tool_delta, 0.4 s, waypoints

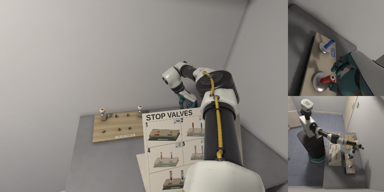R 266 427 631, 6 99 -10, 99 -7 -7, 23, tips 15 28 125, 24 65 126, 7 66 126, -10 40 66, -21 39 59. Base. Head -55 26. Camera 1406, 3 48 87, 100 -7 0

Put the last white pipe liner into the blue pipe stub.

R499501488500500500499t500500500i500499500m500499500l501500499 B500500500 E502500
